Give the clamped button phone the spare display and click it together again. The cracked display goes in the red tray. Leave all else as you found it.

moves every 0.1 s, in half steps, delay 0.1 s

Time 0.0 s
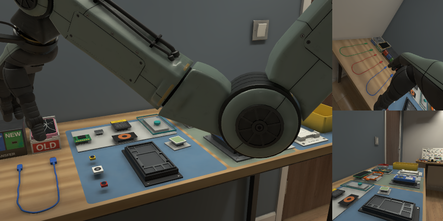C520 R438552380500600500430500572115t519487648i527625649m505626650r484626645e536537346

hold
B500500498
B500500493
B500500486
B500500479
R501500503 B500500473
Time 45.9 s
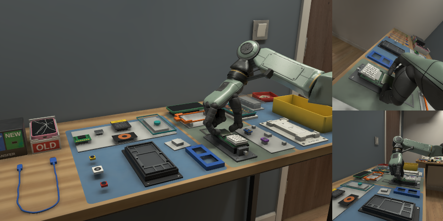C520 R547595460507598483408500461019t523530629i524581631m508554576r487552568e622552420

Rt500495499i499506499m500498509r500499506
Rm500499509r500499506
Rt500501500i500501500m500500507r500499506
R500494500t499498500i499503500r500498505
R501486503i499502500r500498504
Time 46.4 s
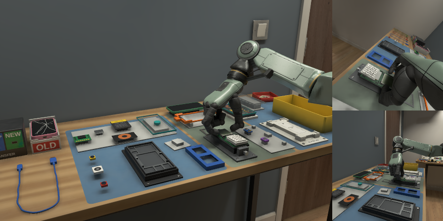C520 R547594460507598483408500461025t522526629i523587631m508552588r487549578e622552420

R496478512m500500501r500499502
R491474523m500500501
R480482547
R471494570502498501500
R467500584
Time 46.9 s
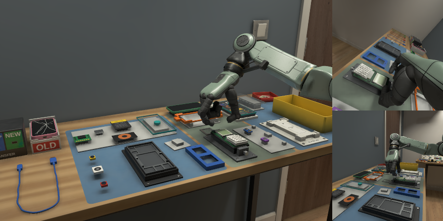C520 R543590470507598483408500461028t522523628i522589631m508552589r487548579e616548429

R467502584502498501500
R472508573
R479518556
R488526531
R496526509
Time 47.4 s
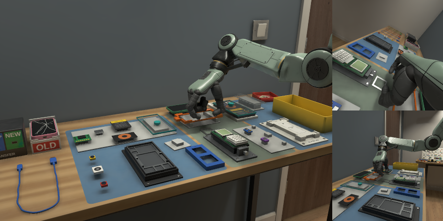C520 R536594487507598483409500460028t522523628i522589631m508552589r487548579e607540443

R500518500
hold
hold
hold
R503506492
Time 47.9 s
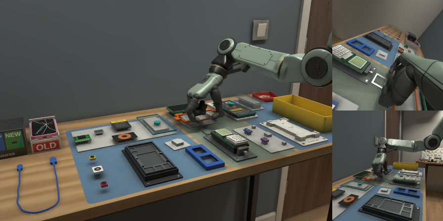C520 R536596487507598484408500460028t522523628i522589631m508552589r487548579e607540443

R506514485
R509522480503502499500
R510528478
R507524483500502500500
R504518491t500501500i500498500
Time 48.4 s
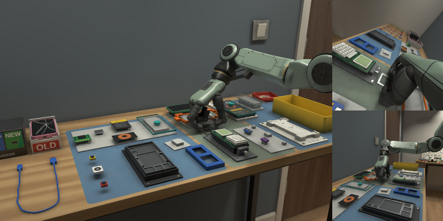C520 R538602482507599485408500461028t522523628i522589631m508552589r487548579e610543438

R499512497t501505500i501495500
R500506500i501495500
R500502500t500504500i500495500
Rt500503500i500495500
Ri501495500
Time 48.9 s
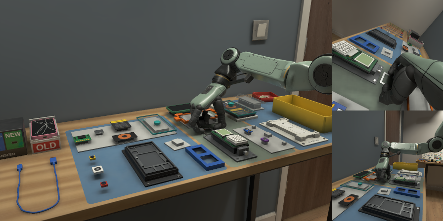C520 R538603482507599485408500461020t522528629i523582631m508552589r487548579e610543438

Rt500500499i500498499
Rt500503499i501496498m500500497r500500497
Rt500506498i501494497m500500496r500500496
R500498500i501493497m500500496
R500492500t500507498i501491497m500500496r500500497
R500484500m500500496r500500497
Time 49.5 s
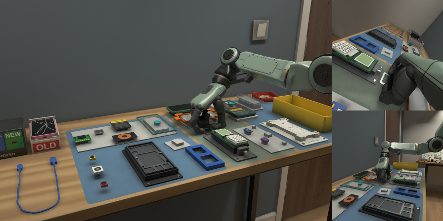C520 R538603482507599485408500461020t522528629i523582631m508552585r487548576e610543438

R500464500m500500496r500500497
R502444494m500500496r500501497
R513442470m500500496r500501497
R524454441498498499500
R533476421497496498500m500501497r500501497
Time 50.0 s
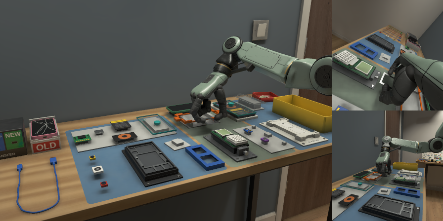C520 R540591478507599485408500461020t522528629i523582631m508553578r487549571e613546433

R536494413
R529510430496498499500
R519518455496498499500t500508497m500501499r500502499
R509518480
R502514494
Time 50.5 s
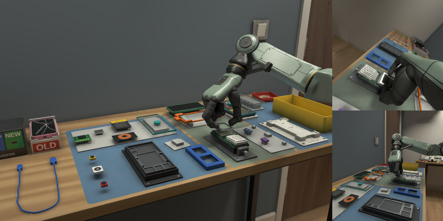C520 R547592460508598483409500459021t522528629i523582631m508554576r487552568e621551421

R500506500498500499500
hold
hold
R497500501
R497502501500502500500
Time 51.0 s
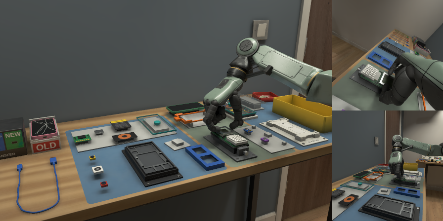C520 R547593460508598482409500459021t522528629i523582631m508554575r487552568e621551421

R499504502
R500506500
R500506500
R501506498
hold
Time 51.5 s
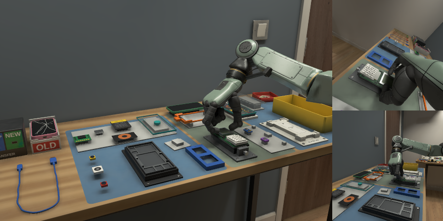C520 R547594460508598482408500460021t522528629i523582631m508554575r487552568e621551421

R500502500
hold
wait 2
R500498500t500504499i501495499
Rt499500500i500499500
Rt500499500i500501500
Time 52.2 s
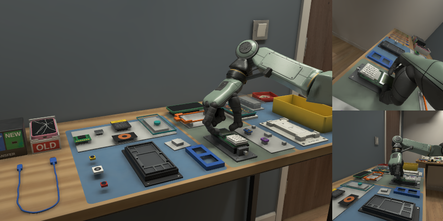C520 R547594460508598482408500460021t522528630i523582631m508554575r487552568e621551421

hold
Rt501498500i500502500
Rt500496500i499505500m500499506r500498505
Rt499495499i499506499m500499507r500499506
Rt499498499m500500507r500499506
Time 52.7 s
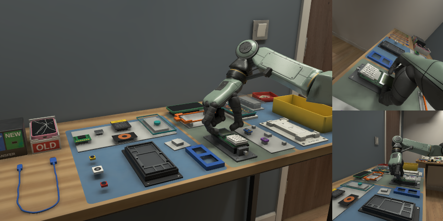C520 R547594460508598482408500460028t522523629i522588631m508553581r487551573e621551421

R500498500m500500507r500499506
R500492500m500499506r500498505
R501486498m500499505r500498504
R507482486
R514480473502500501500
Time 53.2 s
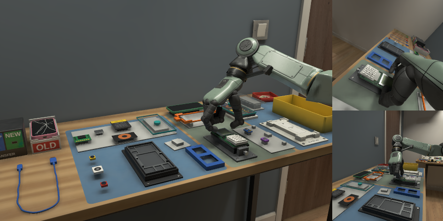C520 R547592459508598482408500460028t522524628i522589630m508552589r487548579e621552420

R517478465r500500501
R518478464502498501500
R515484471
R510490482500500500500
R504496491
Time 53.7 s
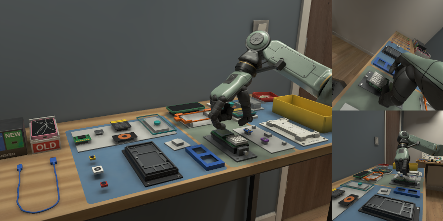C520 R551587451507599484409500459028t522524628i522589630m508552589r487548580e626553414

hold
hold
hold
R503506495
R507514486500502500500
R509522480500504500500
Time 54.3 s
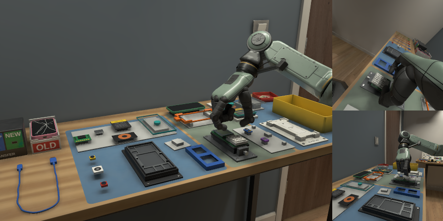C520 R552588449507598484408500460028t522524628i522589630m508552589r487548580e627554412

R510526478
R507524483500502500500
R504518491t500502500i500498500
R501512498t501505500i501495500
R500506500
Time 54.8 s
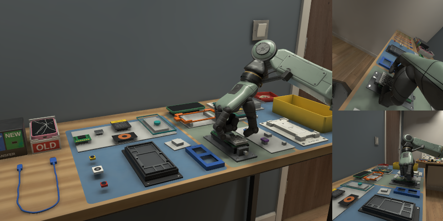C520 R553594446507598484408500462025t522526628i522587630m508552589r487548580e631554408

Rt500504500i500495500
R500500500i500495500
Rt500502500i501495500
Rt500500499i500498499r500500499
Rt501503499i501496498m500500497r500500497
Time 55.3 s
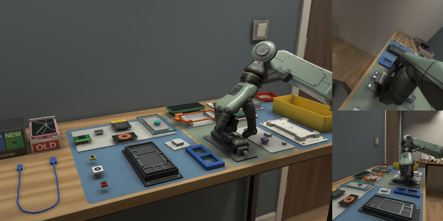C520 R553594446507598484408500462020t522528629i523582631m508552589r487548580e631554408

Rt501506498i501494497m500500496r500500496
R500498500r500500496
R500492500t500508497i501492497m500500496r500500496
R500488500m500500496r500500497
R497490505496496499500m500500496r500500497
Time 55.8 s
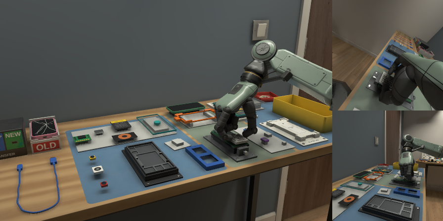C520 R553592446507598484408500462020t523528629i523583631m508553583r487548573e631554408

R494494513492494497500m500500496r500501497
R494500515493496495500
R494504513m500500496r500501497
hold
hold
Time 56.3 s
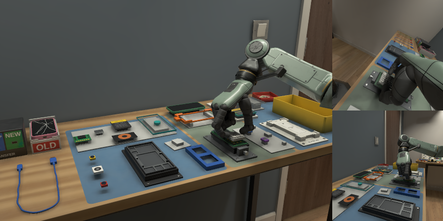C520 R552592449509598480409500459020t523528629i523583631m508553577r487549569e627554413

Rm500502498r500502499
hold
hold
R500500500503500502500
R500500500507500505500
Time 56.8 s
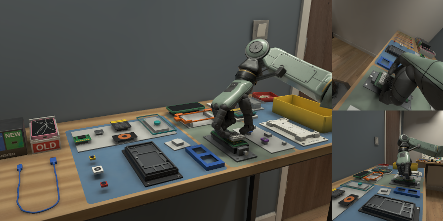C520 R552592449509598481409500459021t523528629i523583631m508555575r487551568e627554412

R501500498509500504500
R501500498509500504500
R500500500509500504500
R500502500508498503500
R500506500
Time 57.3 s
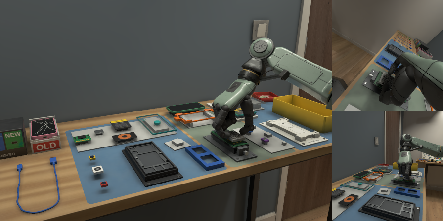C520 R552592449505599489409500458021t523528629i523583631m508555575r487551568e630554409

R501508498
R501508498
R500508500
hold
hold
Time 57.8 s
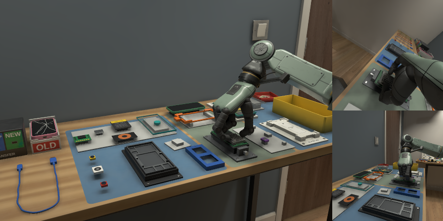C520 R552594449505599490409500458021t523528629i523583631m508555575r487551568e630554409

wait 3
Rt500504499i501495499
R499500502t501500500i500499500
Rt500499500i500501500
R500500500
Rt500498500i500502500
Rt499497500i499504500m500499503r500499503
Rt499496500i499505500m500498508r500499506
Rm500498509r500499506
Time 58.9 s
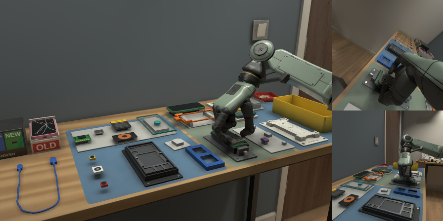C520 R552594449505599490409500458026t522525629i522587631m508553579r487550571e630554409

R500498500m500499509r500499506
R500486500m500500506r500498505
R499472504r500499504
R490466525m500500502r500499503
R480466547
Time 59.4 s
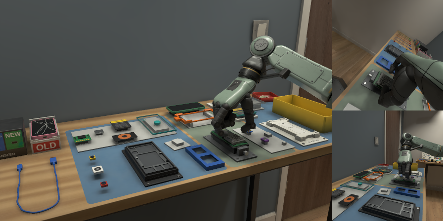C520 R551589451505599490409500458028t522523629i522589631m508552589r487548579e628554411

R475472558m500500501
R474482560
R480488547
R488492531
R495496514
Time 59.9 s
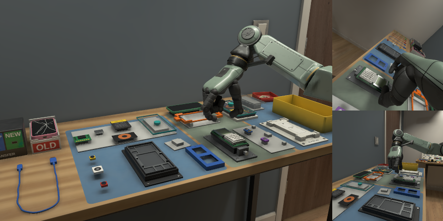C520 R545584465505599489409500458028t522523629i522589631m508552590r487548580e619551423

hold
hold
hold
Rt500498504i500504506m500500505
Rt500489514i501515516m499506526
Rt499476519i504527518m498533551
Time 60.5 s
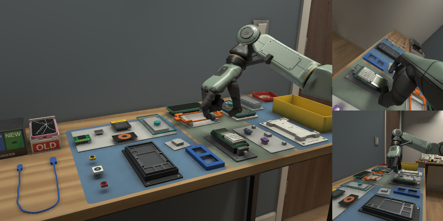C520 R545584465505599490409500458035t522520635i522596640m508552600r487548580e619550423

Rt501469513i508526511m497563551
Rt499476504i507518502m500558530
Rt498489499i505508499m503541507
Rt497496499
Rm502508499
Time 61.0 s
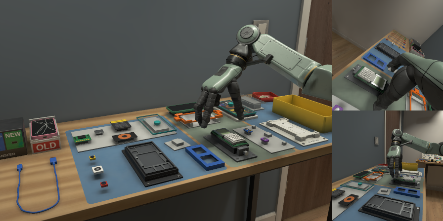C520 R545584465505599490409500458115t520488648i531625649m507623650r487548580e619551423

Rt499505501i500497501m501499500
R496500495t500509501i500493501m500494500
R492500490502502501500t500511501i500490501m500490500
R488498482503502502500t500511500i500490500m500490500
R485498475503500502500t500511500i500491499m500490500
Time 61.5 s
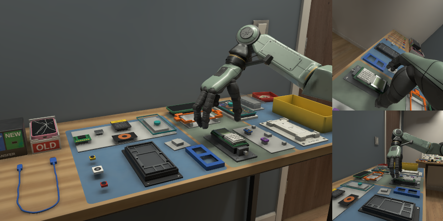C520 R544584463504599491409500459096t520500649i531614651m508615650r487548580e620551421

R480500469505500503500t500511500i500491500m500490500
R473500465507500505500t500510500i500490500m500489500
R470500460507500505500t500504500i500490500m500489500
R469500457507500505500t500503500i500497500m500495500
R470502455507502505500t500503500i500497500m500496500
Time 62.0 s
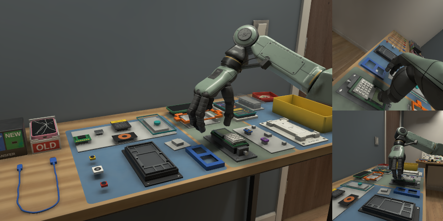C520 R536584453501600497409500459069t520512649i530600650m508600650r487548580e621552416

R469506457505502503500i500497500
R473512462503500502500i500498500
R477518467t500513499i500493500m500492499r500501498
R481520475t499500500i500500499m500499500r500501500
R485516483t500498500i500501500r500500501
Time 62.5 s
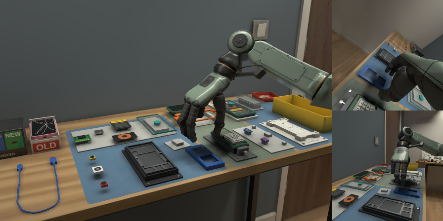C520 R529588443500600500409500460054t520521649i530594650m508594650r487549579e622553411

R492512487
R494508491
R498504496
hold
R500500500
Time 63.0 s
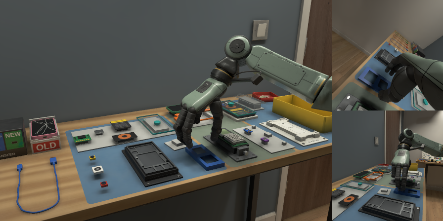C520 R527590441500600499409499460063t520515649i530597650m508597650r487548580e622553411

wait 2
R503508492
R507518486
R511528481503502499500
R510530478
R507526483
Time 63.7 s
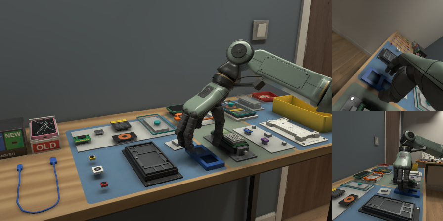C520 R529594438500600501408500460063t520515649i530597650m508597650r487548580e626554407

R503522492t500502500i500498500m500498500
R501514498t500505500i500495500m500495500
Rt500505500m500495500
Rt500505500i500495500m500495500
Rt500504500i500494500m500495500
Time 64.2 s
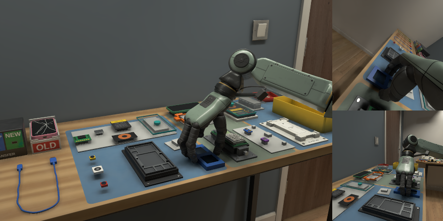C520 R530598436500600501408500460053t520520649i530592650m508592650r487548580e627554406

Rt500499500i500494500m500499500
Rt500508499i500496499m500496499r500500499
Rt502527494i499489497m500489496r500500497
R500494500t504543487i498482495m499481493r500500496
R500484500t505546485i498478495m499478493r500500496
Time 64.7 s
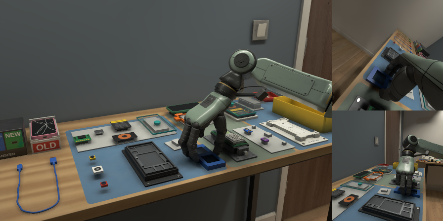C520 R530598436500600501408500460048t520522648i531589650m508589649r487548577e627554406

R500468500t504546484i498476494m499477492r500500496
R502454501r500500497
R512444511r500500497
R527442524r500501497
R547464542
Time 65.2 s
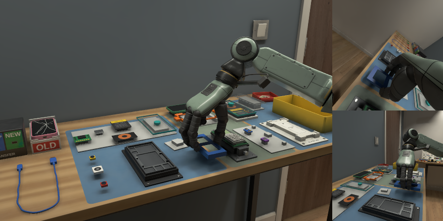C520 R532587438500600501408500460048t520523648i531590650m508589649r487549572e626554408

R561488556r500501497
R566500560498498499500
R562502555r500501498
R545510541
R527518524r499502499
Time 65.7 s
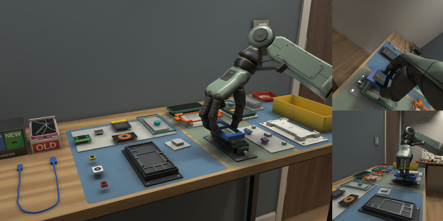C520 R547584452499600500409499460048t520523648i531590650m508589649r487550569e629554409

R512518511
R505512503
hold
hold
hold
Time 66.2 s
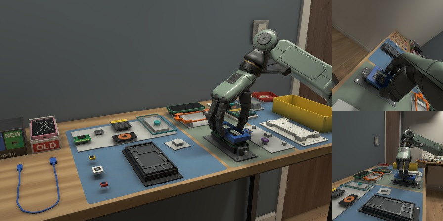C520 R550587454500600500409500460048t520523648i531590650m508589649r486552568e630554409

R497506501
R496512502500498500500
R499514502
R500514500
R500512500
R500510500
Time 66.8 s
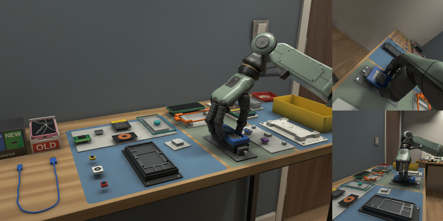C520 R549590454500600500409500459048t520523648i531590650m508589649r486552568e630554409

R500512500
R500518500
R500522500
R500526500
R500526500
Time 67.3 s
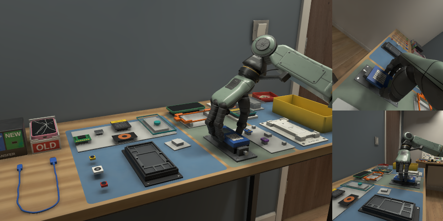C520 R549591454499600501409500459048t520522648i531589649m508589649r486552568e630554408

hold
hold
R502516501
R502508501
R502502501
R502496501500500500500
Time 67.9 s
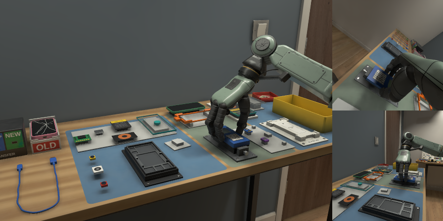C520 R549591454500600500409500459048t520522648i531589649m508589649r486552568e630554408

R502496501
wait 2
Rt502524495i499488498m500488497
R500498500t500499500i500499500m500499500
Ri500501500m500501500
R502496501
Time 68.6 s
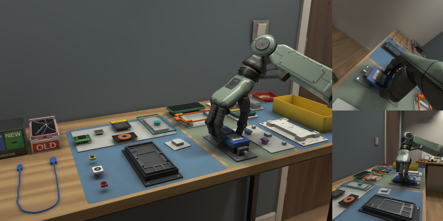C520 R549591454500600501409500459052t520520648i531591650m508591650r486552568e630554408

R502484501t500501500i500501500
R498468503498502499500t500499500m500500499
R494454513494508498500t500495500i500504500m500504500r500500501
R490446525489514495500t500496500r500498505
R485446533486518495500t500495500i500506500m500507500r501497508
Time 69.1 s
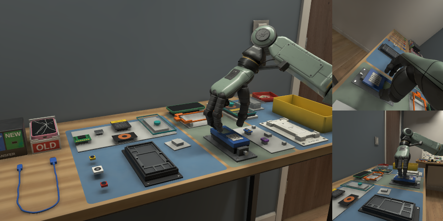C520 R548581457501600496407500464059t520517648i531595650m508595650r486551570e626553413

R485452533486518495500t500494500i500508500m500508500r501497508
R490466525489514495500t500492500i500510500m500510500r500499506
R494478515492510497500t500490500i500511500m500510500
Rt500490500i500511500m500511500r500500502
R499498502t500489500i500510500m500511500
